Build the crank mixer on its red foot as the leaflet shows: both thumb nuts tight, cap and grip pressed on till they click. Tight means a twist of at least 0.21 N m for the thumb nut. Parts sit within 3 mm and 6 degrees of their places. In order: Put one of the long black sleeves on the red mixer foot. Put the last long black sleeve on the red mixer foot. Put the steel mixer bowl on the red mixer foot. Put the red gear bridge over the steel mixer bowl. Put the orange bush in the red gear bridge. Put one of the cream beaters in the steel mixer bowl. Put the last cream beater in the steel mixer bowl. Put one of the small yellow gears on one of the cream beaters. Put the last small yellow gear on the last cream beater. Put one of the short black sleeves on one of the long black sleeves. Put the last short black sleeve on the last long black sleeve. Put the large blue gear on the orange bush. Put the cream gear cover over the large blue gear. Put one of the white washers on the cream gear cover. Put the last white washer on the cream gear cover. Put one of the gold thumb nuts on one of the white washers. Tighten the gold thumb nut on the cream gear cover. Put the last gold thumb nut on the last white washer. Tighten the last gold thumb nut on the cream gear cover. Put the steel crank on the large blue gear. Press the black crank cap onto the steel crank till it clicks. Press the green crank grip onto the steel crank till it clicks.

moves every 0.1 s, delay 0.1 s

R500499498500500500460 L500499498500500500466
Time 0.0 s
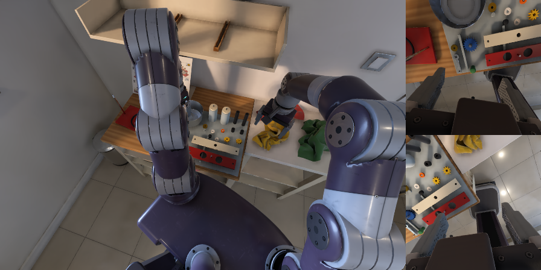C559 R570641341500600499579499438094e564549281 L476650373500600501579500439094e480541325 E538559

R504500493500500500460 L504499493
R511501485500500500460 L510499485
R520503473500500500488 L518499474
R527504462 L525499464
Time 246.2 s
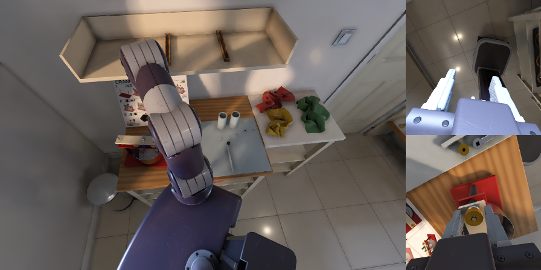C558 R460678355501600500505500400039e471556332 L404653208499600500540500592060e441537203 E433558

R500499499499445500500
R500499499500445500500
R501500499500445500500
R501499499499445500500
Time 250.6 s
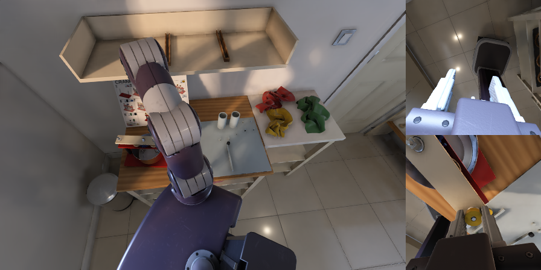C558 R460679355501600500562499579029e471556333 L404653208499600500540500592060e441537203 E433558

R500499499501556500500
R500499499501555500500
R500499499501554501500
R500499499501554501500
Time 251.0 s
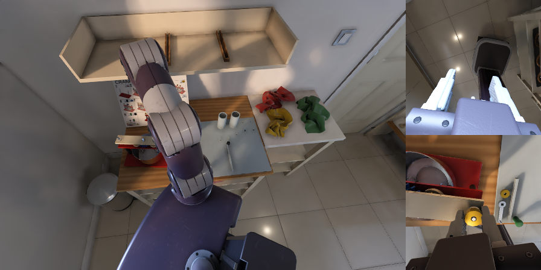C558 R460679355501600500600499508029e471556332 L404653208499600500540500592060e441537203 E433558

R500499499500555500500
R500499499500556500500
R500499499501555500500
R500499499501555500500
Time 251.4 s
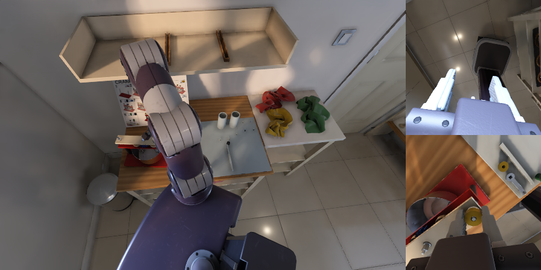C558 R460679355501600500574499433029e471556332 L404653208499600500540500592060e441537203 E433558

R500499499501555501500
R500499499501555501500
R501499499501555500500
R501499499500554500500
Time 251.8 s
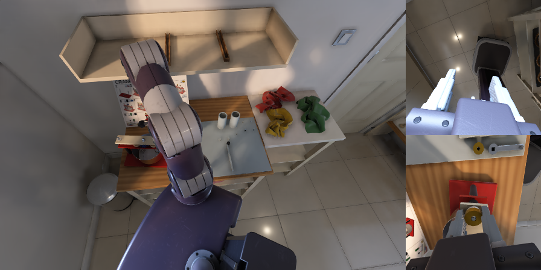C558 R460679355501600500502500400028e471556332 L404653208499600500540500592060e441537203 E433558

R500499499501555500500
R500499499501552500500
R500499499500532500500
R500499499500496500500
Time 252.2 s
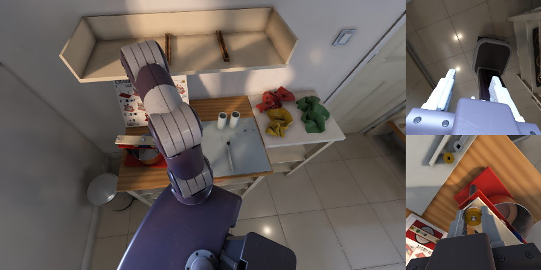C558 R460679355501600500433501425028e471557332 L404653208499600500540500592060e441537203 E433558

hold
hold
hold
hold
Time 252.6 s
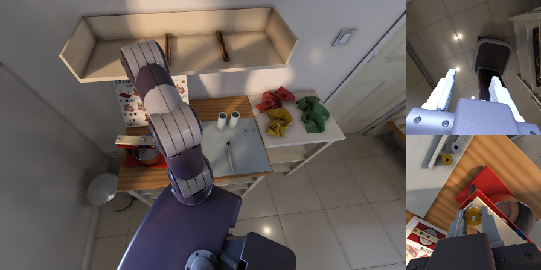C558 R460679355501600500440500420028e471556332 L404653208499600500540500592060e441537203 E433558

R500499499500500500514
R500499499500500500510
R501499499500498500500
R501499499500482500500
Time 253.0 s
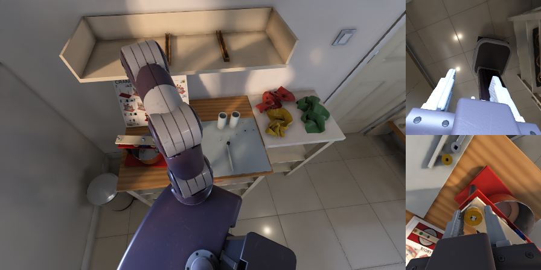C558 R460679355501600499441500419038e471556332 L404653208499600500540500592060e441537203 E433558

R500499500500461500500
R500499500500450500500
R500500499500448500500
R501500499499447500500
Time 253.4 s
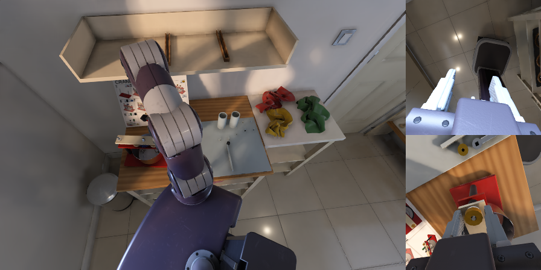C558 R460679355501600500503500400038e471556332 L404653208499600500540500592060e441537203 E433558

R501499499499447500500
R500499500499447500500
R500499500500449500500
R501499499500465500500
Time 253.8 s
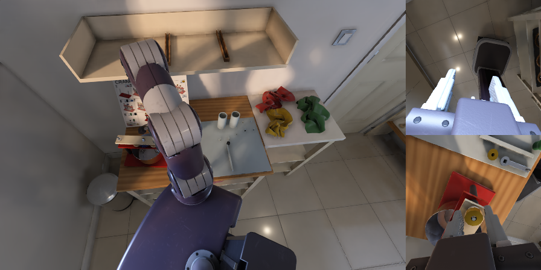C558 R460679355501600500573499431038e471556332 L404653208499600500540500592060e441537203 E433558

R501499499500486500500
hold
R500499499500500500463
hold
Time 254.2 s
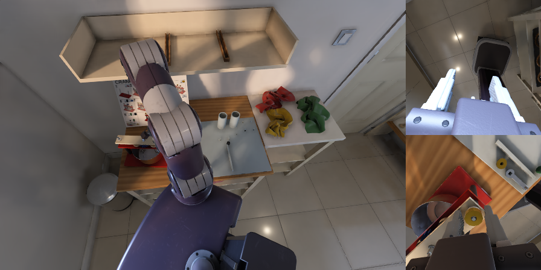C558 R460679355501600500581499441030e471556332 L404653208499600500540500592060e441537203 E433558

hold
hold
hold
R500499499500504500500
R500499499500507500500
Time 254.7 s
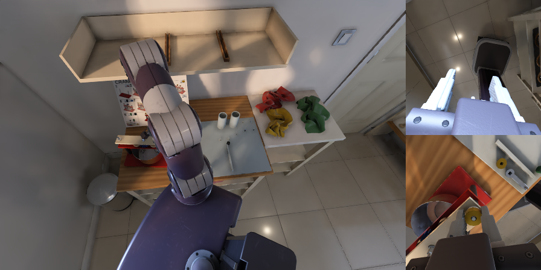C558 R460679355501600500580499439027e471556332 L404653208499600500540500592060e441537203 E433558

R500499499500506500500
hold
hold
R500499499500504500500
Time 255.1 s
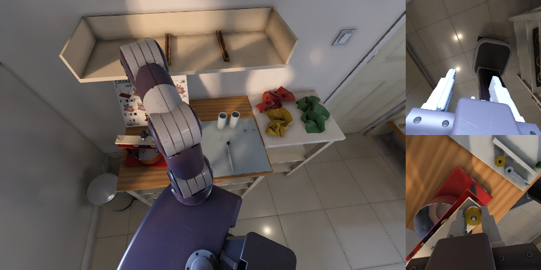C558 R460679355501600500577499436027e471556332 L404653208499600500540500592060e441537203 E433558

R500499499500506500500
R500499499500507500500
R500499500500507500500
R500499500500505500500
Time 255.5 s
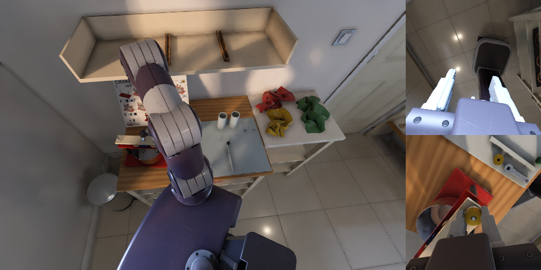C558 R460679355501600500571499430027e471556332 L404653208499600500540500592060e441537203 E433558

hold
hold
R500499499500501500514
hold
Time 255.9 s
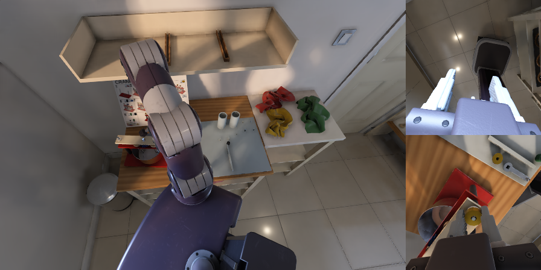C558 R460679355501600500570499429040e471556332 L404653208499600500540500592060e441537203 E433558

R501500499
hold
R501494499
R500485499
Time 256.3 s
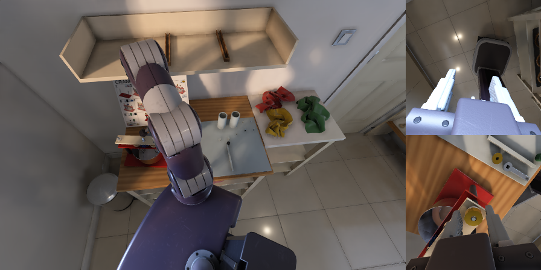C558 R460678355502600500570499428041e471556332 L404653208499600500540500592060e441537203 E433558

R501481499500499500500
R502483499500497500500
R505489499500493500500
R507495499500487500500
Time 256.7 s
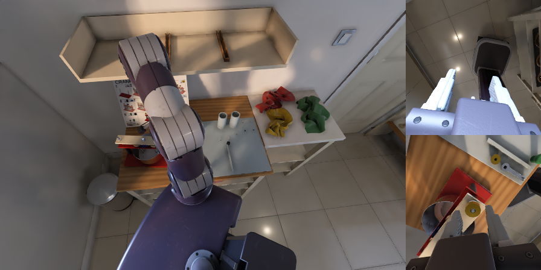C558 R461671355501600500573499432041e474551328 L404653208500600500540500592060e441537203 E433558

R509499500500483500500
R509499499500482500500
R510499499500482500500
R510499498499482500500
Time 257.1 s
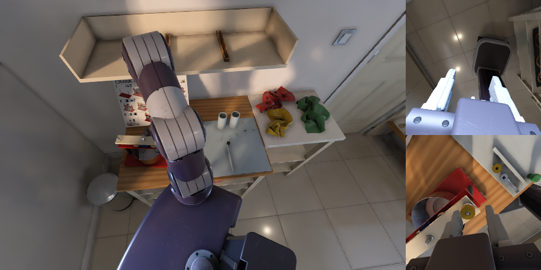C558 R465671354501600500588499453041e476550328 L404653208499600500540500592060e441537203 E433558

R510500498499481500500
R510500499500481500500
R510499499500482500500
R510499499500482500500
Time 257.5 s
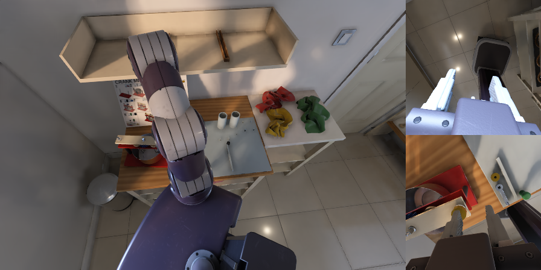C558 R469671354500600500598499480041e479550328 L404653208499600500540500592060e441537203 E433558

R510499499500482500494
R510500499500482499500
R510500499500481499500
R510499499500481500504
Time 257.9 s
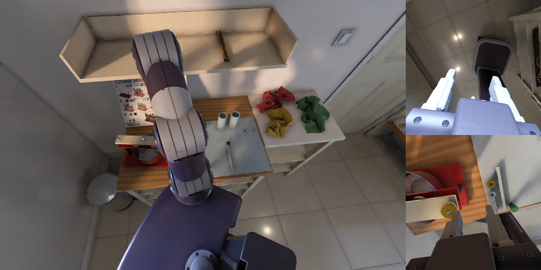C558 R473671354501600500600499508041e481550329 L404653208499600500540500592060e441537203 E433558

R510499498500482500500
R509501498500482500514
R510505499500481500500
R510511499500482500486
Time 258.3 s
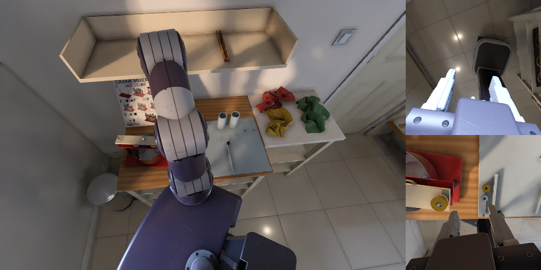C558 R477672354500600499594500535050e483550330 L404653208499600500540500592060e441537203 E433558

R510518499501482500500
R509526499501481500500
R510533499500482500500
R510540499500482500500
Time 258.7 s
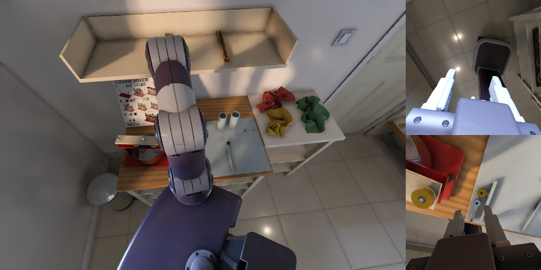C558 R481683353500600499581500559036e484558337 L404653208499600500540500592060e441537203 E433558

R510544499501482500500
R509545499501482500500e504542515 Le499500500
R508539499501484500500
R507532498501486500500
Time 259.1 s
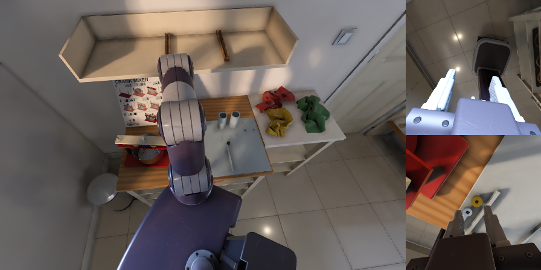C558 R485701353500600499563500578036e486574345 L404652208499600500540500592060e441536203 E433558

R505524498501489500500
R503517499501493500500
R502509499500496500500
Re502505488
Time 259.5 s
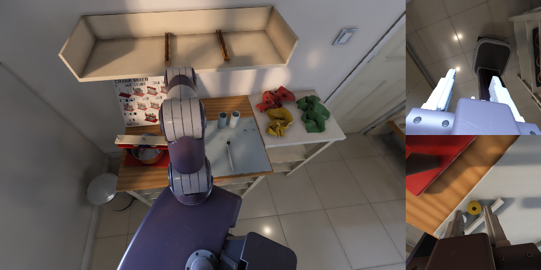C558 R487710353500600499553501585036e487583347 L404652208499600500540500592060e440536203 E433558

R500500500
Re501501489
R500499499
Re501500491
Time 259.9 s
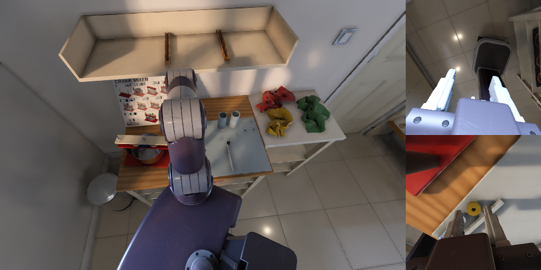C558 R487710353500600499553501585036e487583346 L404652208499600500540500592060e440536203 E433558

Re501500492
Re501501493
Re501501494
Re501501493
Re501501493
R500504499
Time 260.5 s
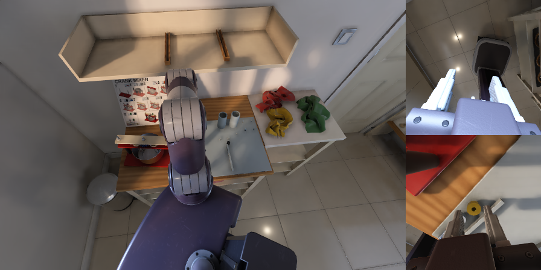C558 R487710353500600500553500585036e487583345 L404652208499600500540500592060e440536203 E433558

R500512499
R500518500e498517510
R500520500
R500516500
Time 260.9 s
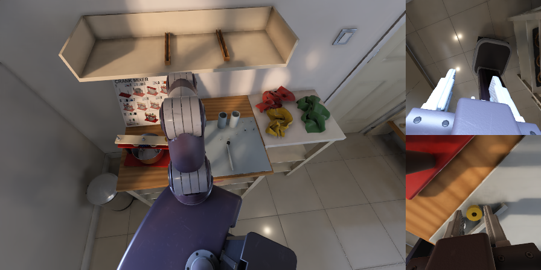C558 R487717353500600499553501585036e487590349 L404652208499600500540500592060e440536203 E433558

R500511499
R500506498
hold
hold
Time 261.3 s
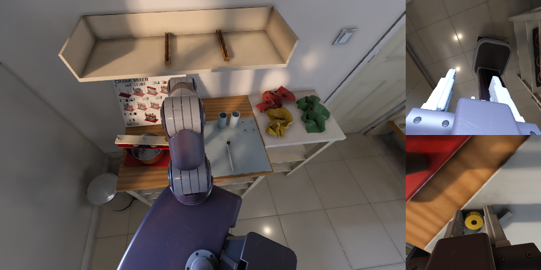C558 R487720353500600499553501585036e487593350 L404652208499600500540500592060e440536203 E433558

hold
R501499500501500500464
hold
hold
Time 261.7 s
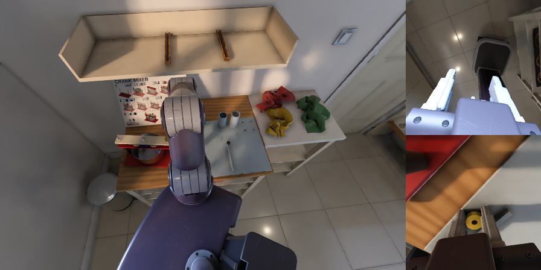C558 R487720353500600500553500585027e487593349 L404652208499600500540500592060e440536203 E433558

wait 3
R499488499 Le507505499
R498474499e498475497 Le508505499
R495459497e495461496 Le505503499
R491450495
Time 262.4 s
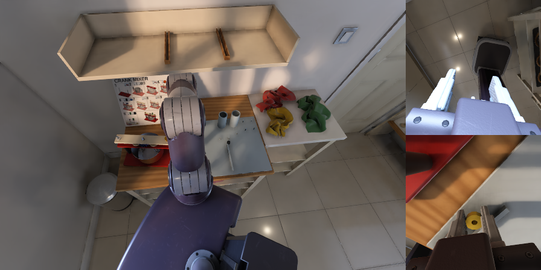C558 R486712353500600501553500585027e486582348 L404651208499600500540500592060e443536203 E433558

R483448492
R477449489
R472450488
R471455488
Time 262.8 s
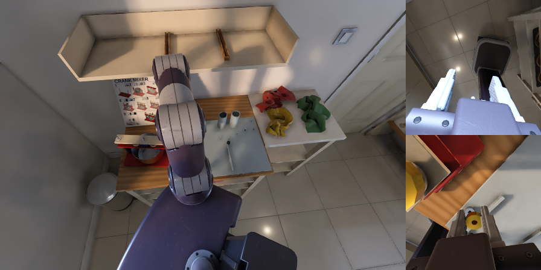C558 R479691350500600501553499585027e480562336 L404652208499600500540500592060e443537203 E433558

R476466490
R483476493
R485481494
R486482495
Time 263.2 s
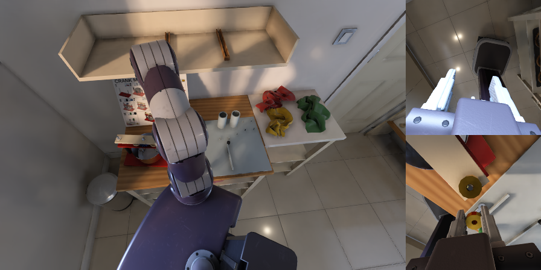C558 R469677347500600501553499585027e477552327 L404652208499600500540500592060e443537203 E433558

R486482494
R475477493
R462472493
R451476494499500500500
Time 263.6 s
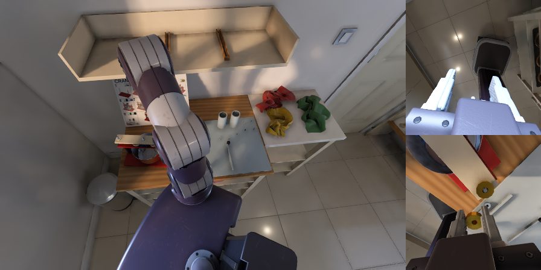C558 R460669344501600501553499585027e474547318 L404652208499600500540500592060e442537203 E433558

R445484497
R444493501
R443497504
R443499508
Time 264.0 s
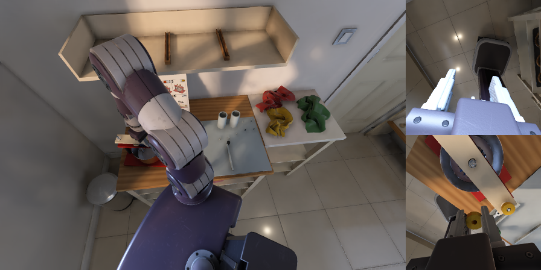C558 R438663344502600500553499585027e463548317 L404652208499600500540500592060e443537203 E433558

R444499511
R446500516
R447500520
R452501522
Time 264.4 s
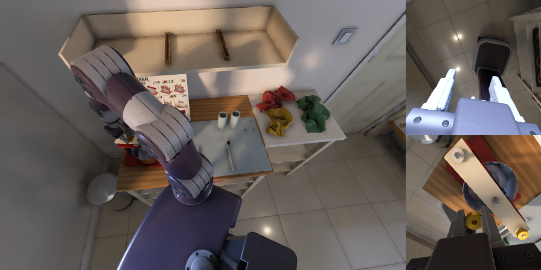C558 R414663350502600500553499585027e450557321 L404652208499600500540500592060e443537203 E433558

R458503521
R469511516
R480519511
R490519506
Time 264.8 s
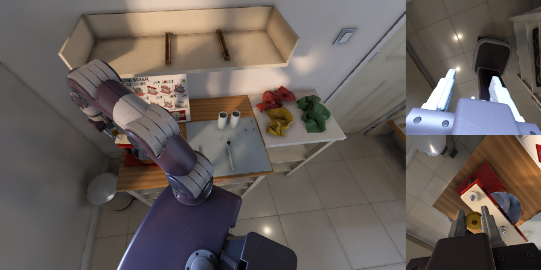C558 R398666357501600500553499585027e442568326 L404652208499600500540500592060e443537203 E433558

R497515502
R501508500
hold
hold
